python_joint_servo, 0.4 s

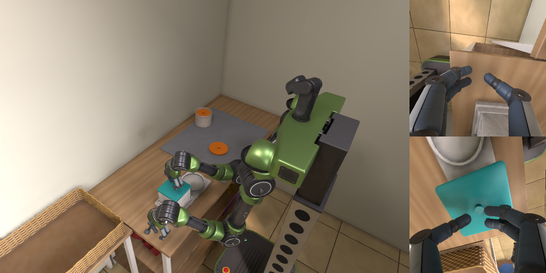R joints -54 41 83 -38 -104 -127, 490 233 953, 0 0 -100, -97 26 0, 20, tips 0 -19 130, 12 19 131, -12 18 131. L joints 43 3 130 26 -101 151, 395 452 883, 0 0 -100, 100 2 0, 21, tips 0 20 145, 12 -18 146, -12 -18 146. Torso joints 529. Base. Camera -120 918 2009, 42 -66 -63, -82 -57 5
right.servo_j([-0.946, 0.720, 1.457, -0.669, -1.813, -2.224])
right.gripper.move(0.020)
right.move_thumb(0.000, -0.019, 0.130)
right.move_index(0.012, 0.019, 0.131)
right.move_middle(-0.012, 0.018, 0.131)
left.servo_j([0.754, 0.059, 2.276, 0.451, -1.756, 2.631])
left.gripper.move(0.021)
left.move_thumb(0.000, 0.020, 0.145)
left.move_index(0.012, -0.018, 0.146)
left.move_middle(-0.012, -0.018, 0.146)
torso.move(0.529)
base.move(0.000, 0.000, 0.000)

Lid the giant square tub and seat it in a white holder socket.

right.servo_j([-0.940, 0.709, 1.457, -0.658, -1.808, -2.219])
left.move_index(0.012, -0.019, 0.146)
left.move_middle(-0.012, -0.019, 0.146)
